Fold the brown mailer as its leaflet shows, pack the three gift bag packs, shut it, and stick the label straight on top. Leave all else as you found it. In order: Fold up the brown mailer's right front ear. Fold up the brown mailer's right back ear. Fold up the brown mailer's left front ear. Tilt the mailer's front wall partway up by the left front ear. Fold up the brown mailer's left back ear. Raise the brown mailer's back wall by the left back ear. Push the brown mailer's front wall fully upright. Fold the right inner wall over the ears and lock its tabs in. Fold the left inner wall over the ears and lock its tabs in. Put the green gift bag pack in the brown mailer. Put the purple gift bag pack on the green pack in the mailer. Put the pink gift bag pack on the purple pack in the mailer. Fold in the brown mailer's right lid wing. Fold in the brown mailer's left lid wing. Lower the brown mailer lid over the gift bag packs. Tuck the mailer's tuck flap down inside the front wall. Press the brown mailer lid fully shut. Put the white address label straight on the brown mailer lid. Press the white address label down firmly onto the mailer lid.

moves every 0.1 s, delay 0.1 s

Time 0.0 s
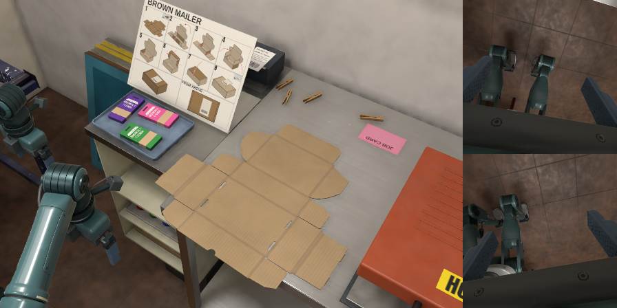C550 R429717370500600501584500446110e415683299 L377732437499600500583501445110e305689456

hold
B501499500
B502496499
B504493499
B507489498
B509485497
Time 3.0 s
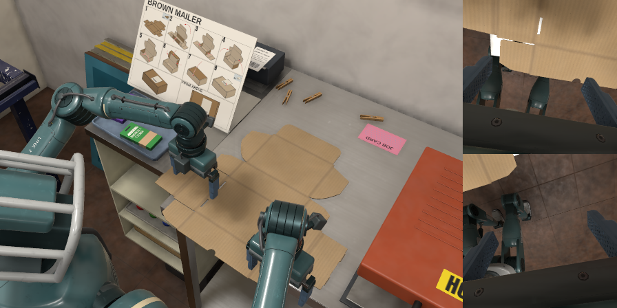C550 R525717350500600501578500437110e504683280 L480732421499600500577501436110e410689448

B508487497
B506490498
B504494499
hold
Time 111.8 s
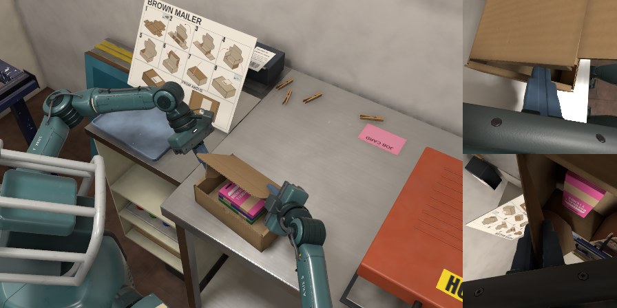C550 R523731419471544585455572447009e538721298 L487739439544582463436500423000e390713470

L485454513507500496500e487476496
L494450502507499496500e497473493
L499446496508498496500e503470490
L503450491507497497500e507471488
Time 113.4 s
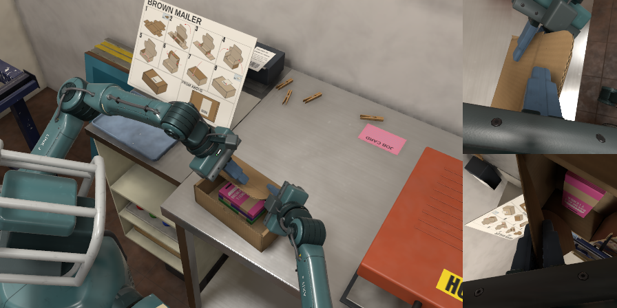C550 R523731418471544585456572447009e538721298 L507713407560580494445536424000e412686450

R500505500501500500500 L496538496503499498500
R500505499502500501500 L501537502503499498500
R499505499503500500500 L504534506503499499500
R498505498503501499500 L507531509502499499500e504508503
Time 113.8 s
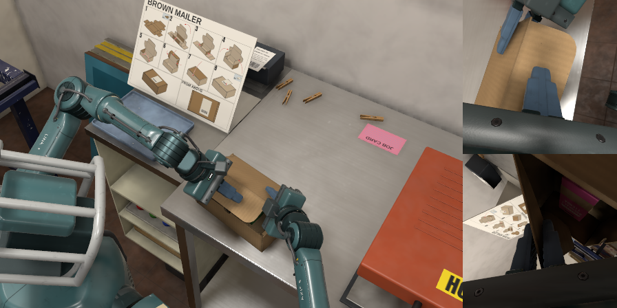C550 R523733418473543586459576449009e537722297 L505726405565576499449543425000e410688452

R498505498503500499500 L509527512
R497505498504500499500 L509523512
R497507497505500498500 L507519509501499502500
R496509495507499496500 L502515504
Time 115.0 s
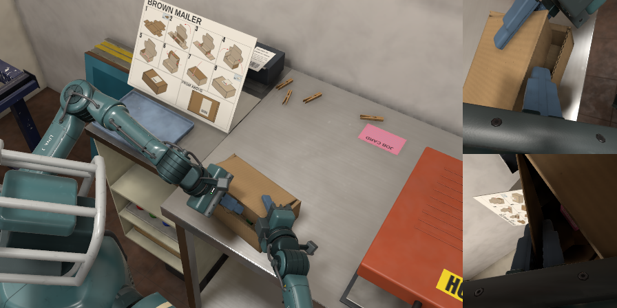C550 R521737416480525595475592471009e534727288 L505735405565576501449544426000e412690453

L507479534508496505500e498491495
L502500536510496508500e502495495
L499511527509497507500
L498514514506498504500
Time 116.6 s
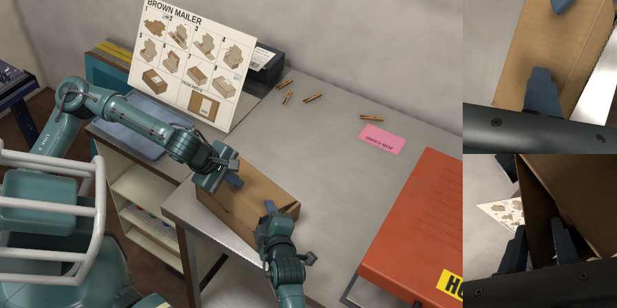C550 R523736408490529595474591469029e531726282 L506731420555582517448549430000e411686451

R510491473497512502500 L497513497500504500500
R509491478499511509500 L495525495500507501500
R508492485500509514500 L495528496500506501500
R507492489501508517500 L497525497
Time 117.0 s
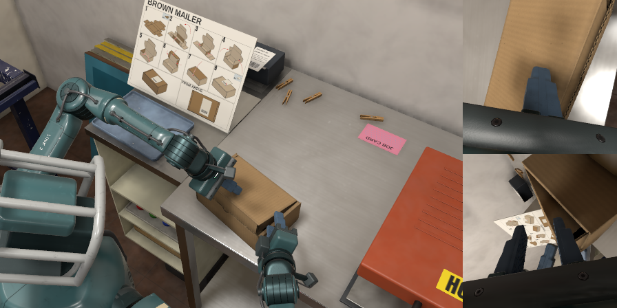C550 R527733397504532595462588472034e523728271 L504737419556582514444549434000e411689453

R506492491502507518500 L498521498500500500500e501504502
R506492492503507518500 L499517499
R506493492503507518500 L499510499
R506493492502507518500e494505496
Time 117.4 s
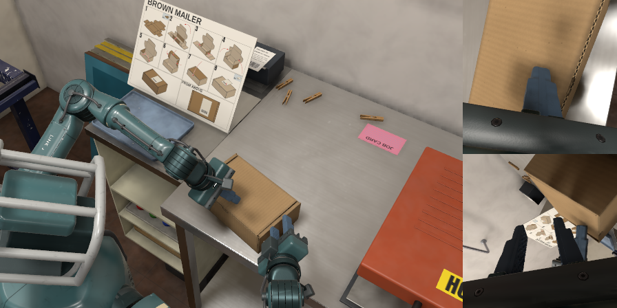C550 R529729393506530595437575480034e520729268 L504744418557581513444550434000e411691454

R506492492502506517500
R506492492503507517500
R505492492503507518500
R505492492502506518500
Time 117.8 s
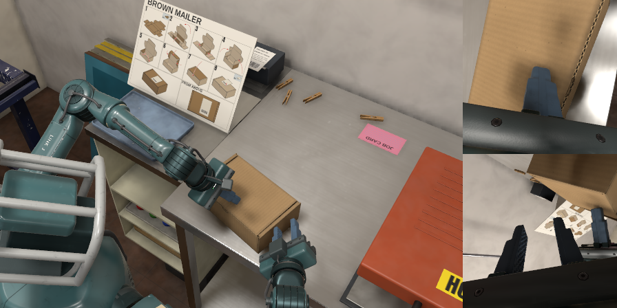C550 R532726389508528596418557490034e517731265 L504745418557581514444550434000e411691454

R506493492502506517500
R506493492502507518500
R506492492502507518500
R506493492502507517500
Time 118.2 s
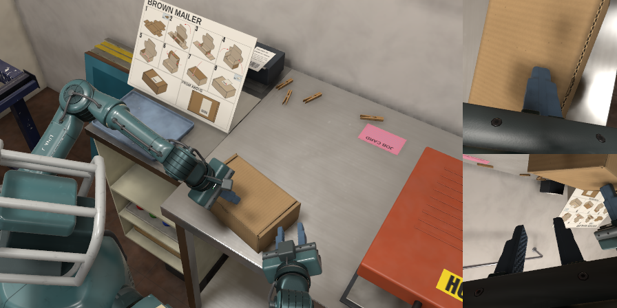C550 R534722385509528596405533500034e515732263 L504745418557581514444550434000e411691454

R504495495502504510500
hold
R500500501
hold
hold
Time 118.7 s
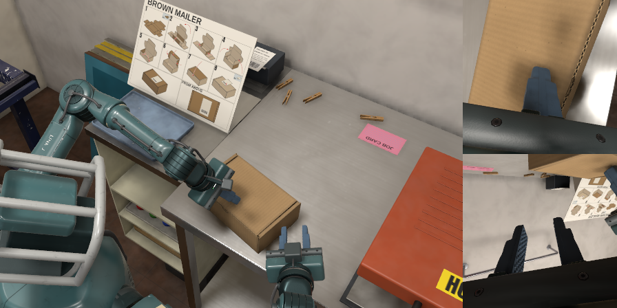C550 R535721383510527596402521505034e514732262 L504745418557581514444550434000e411691454

R500496500e501499501 L499501499e501498500
R500489500e501492501 L499495499e501491500
R500482500e501484501 L500486499e501484500
R500477500e501480501 L500476500e500479500
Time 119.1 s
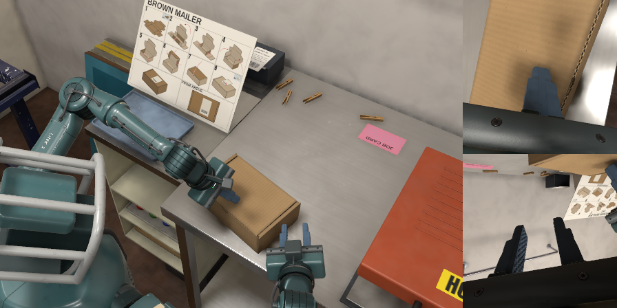C550 R536717383510527596402521505034e514731262 L503743418556582513443549434000e411690454

R500475500e501478501 L500473500e499477500
R500477500e501478501 L500476500e499478500
R500480500e500479500 L500480500e500480500
R500482500e500480500 L500482500e500481500
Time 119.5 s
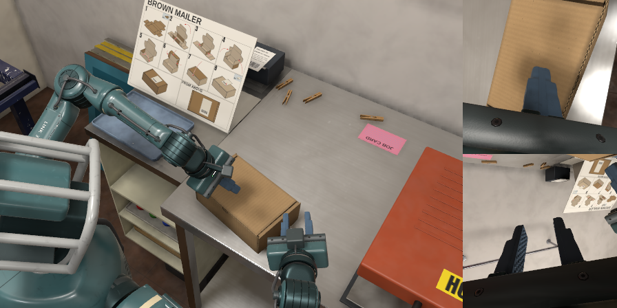C550 R535707383510527596402521505034e515722263 L503732418556582513443549434000e411680454

R500482500e500481500 L500482500e500481500
R500481500e500481500 L500481500e500480500
R500480500e500480500 L500480500e500480500
R500480500e500480500 L500480500e500480500
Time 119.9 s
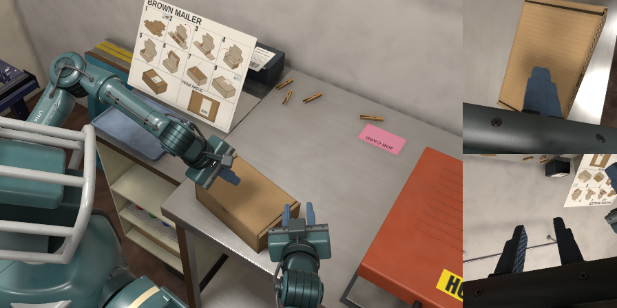C550 R535699383510527596402521505034e515713263 L503724418556582513443549434000e411672454

R500482500e500480500 L500481500e500481500
R500485500e499481499 L501485500e501482501
R500491500e498486498 L501492500e501487501
L500498500
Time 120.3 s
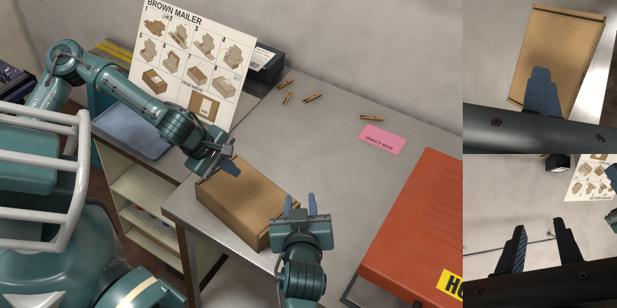C550 R535691384510527596402521505034e514705263 L504716418556582513443549434000e411664454

R500501500
hold
hold
hold
B501501504
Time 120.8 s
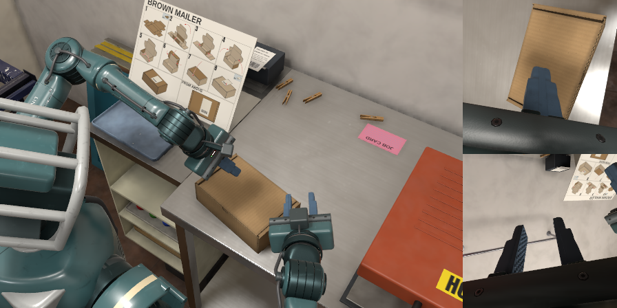C550 R535691383510527596402521505034e514703262 L503717418556582513443549434000e411662454

B504502514
B507505528
B510507542
B512510554
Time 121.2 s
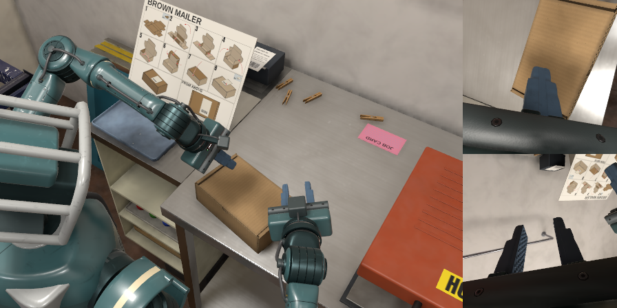C550 R534691393505527596402521499034e518703268 L500716425555582516447549431000e407662456

B515511563
B516513570
B517513573
B517514574
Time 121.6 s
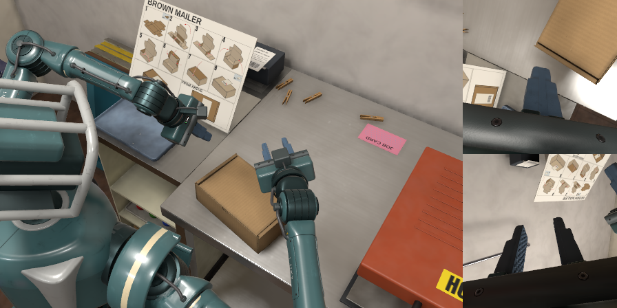C550 R523691424486527595404521480034e531703297 L483717449551582527461549422000e388662461

B517513572
B515512567
B513510559
B511509548
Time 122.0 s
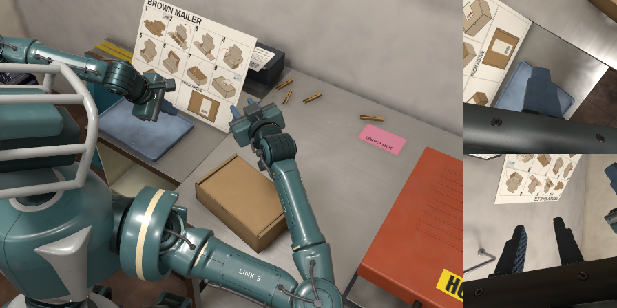C550 R504691455466527590411521460034e539703333 L460717471544582537479549416000e364662462

B508506535
B505504522
hold
hold
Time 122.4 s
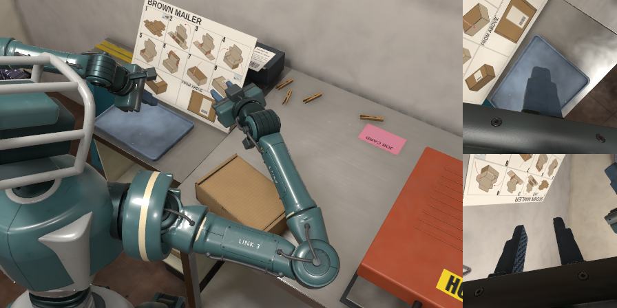C550 R494691467458527587415521452034e540703352 L448717479541582541487549414000e352662460

hold
hold
hold
hold
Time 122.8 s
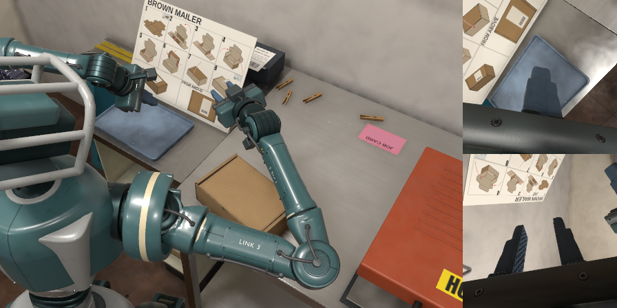C550 R494691466458527587415521452034e540703352 L449716478540582541487549414000e352662460

hold
R507506509498502507500
R514512518495505515500
R518515522494506518500
R518514522494506517500
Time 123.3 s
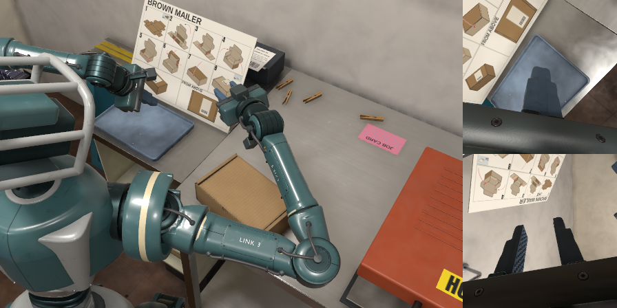C550 R497694470458525587411510455034e540702353 L449716478540582541487549414000e352662460

R518513522494505517500
R518514522494506518500
R517514521494506518500
R517514521494506517500
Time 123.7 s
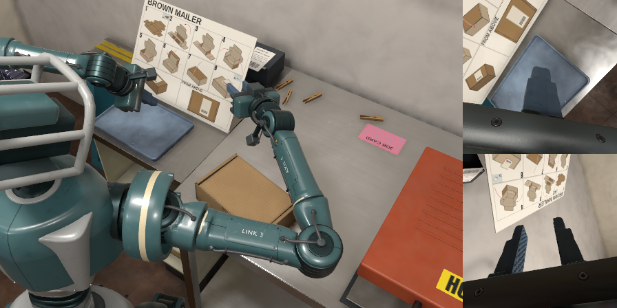C550 R505700480459522588409482462034e542701359 L449716478540582541487549414000e352662460

R518514521495506517500
R518514521495506517500
R518513522494506517500
R517514522494506517500
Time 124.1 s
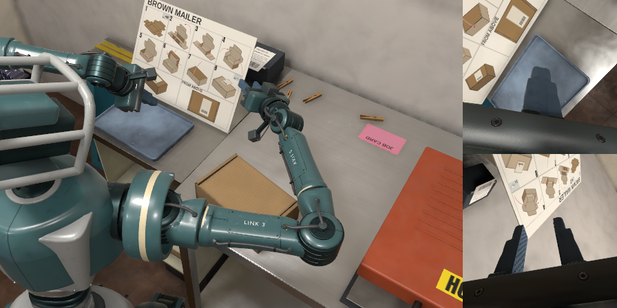C550 R512706489461519590415455472034e543700365 L449716478540582541487549414000e352662460

R517515521494506517500
R518514521494506517500
R518514521494506518500
R517514521495505518500
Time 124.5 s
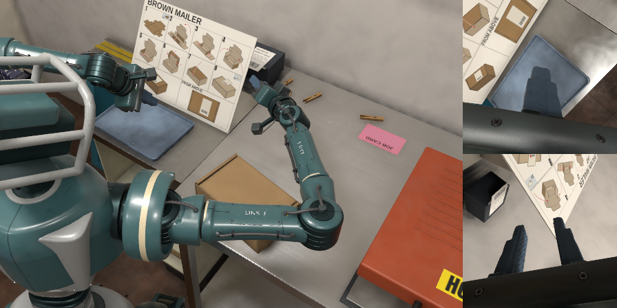C550 R519711499464517591428433484034e544699373 L449716478540582541487549414000e352662460

R517514522495505517500
R516514522494506517500
R513513522494506517500
R510513523494506517500
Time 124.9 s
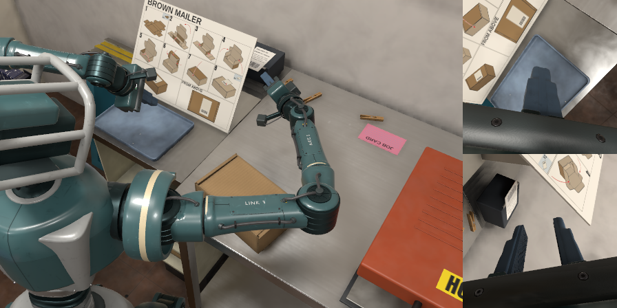C550 R527717508466516593447415495034e544699383 L449716478540582541487549414000e352662460

R506514524494506518500e497502525
R502514525494506518500e495502525
R498514525494506517500e494505525
R495515526495506517500e493506526
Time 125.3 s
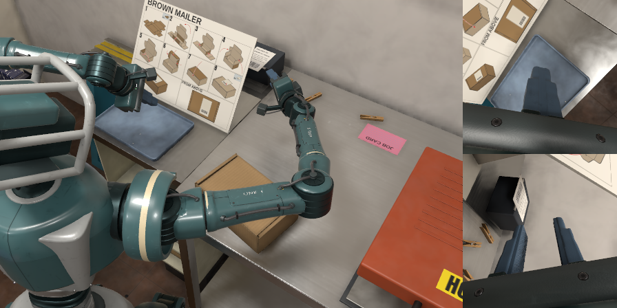C550 R529723519469516594472404507034e542700393 L449716478540582541487549414000e352662460

R493515526495506517500e492506527
R492514527494506517500e490507527
R492514527494506517500e489507527
R492513524495506516500
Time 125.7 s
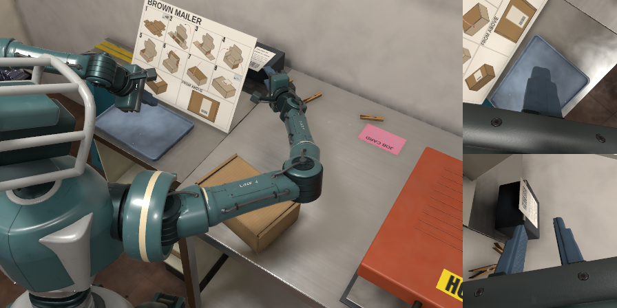C550 R527730530473516595499401517034e538703405 L449716478540582541487549414000e352662460

R495509515497504510500
R499502505499501503500
hold
hold
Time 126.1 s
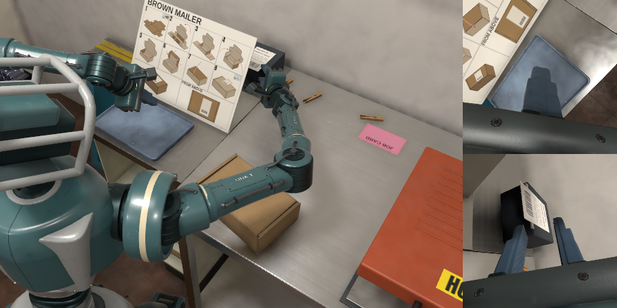C550 R524734537475517595515403521034e535705412 L449716478540582541487549414000e351663460

R498507508
R496514516
R494516520
R495513520
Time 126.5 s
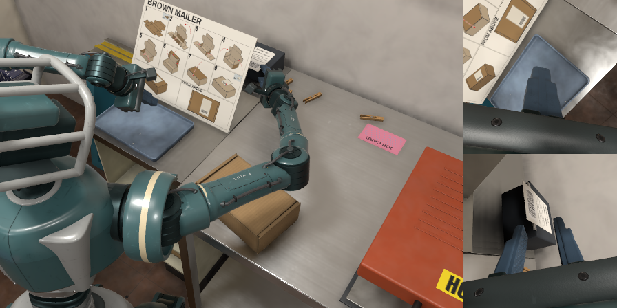C550 R524736540475517595515403521034e533707416 L449716478540582541487549414000e351663460

R495509519
R496504519
R496502520
R496501519
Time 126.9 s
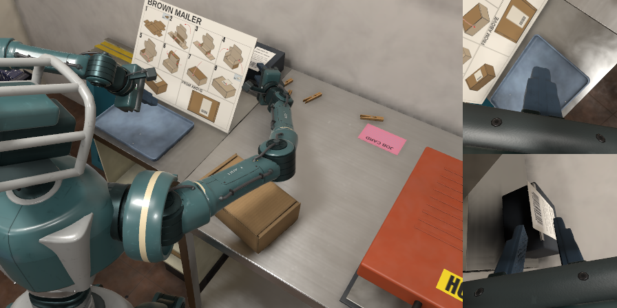C550 R521741549475517595515403521034e526710425 L449716478540582541487549414000e351663460

R497501511
hold
R501500500
R501500500500500500496
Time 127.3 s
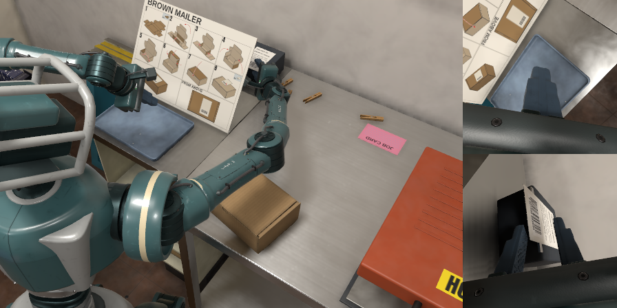C550 R520741554475517595515403521034e521711430 L449716478540582541487549414000e352663460

hold
hold
R500500500500500500496
hold
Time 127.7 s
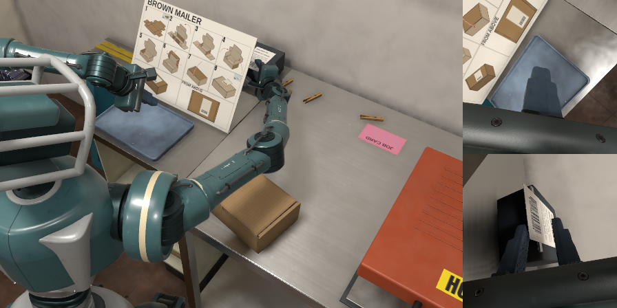C550 R520741554475517595515403521030e521711430 L449716478540582541487549414000e352663460

R500500500500500500496
hold
R500500500500500500496
hold
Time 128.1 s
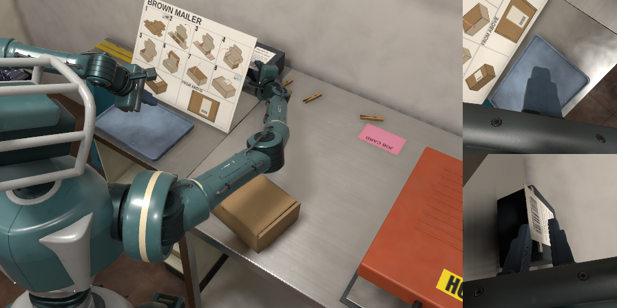C550 R520741554475517595515403521022e521711430 L449716478540582541487549414000e351663460

R500500500500500500496
hold
R500500500500500500497
hold
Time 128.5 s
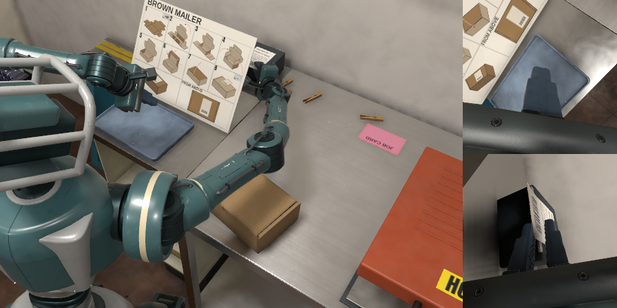C550 R520741554475517595515403521014e521711430 L449716478540582541487549414000e351663460

R500500500500500500497
hold
R500500500500500500497
hold
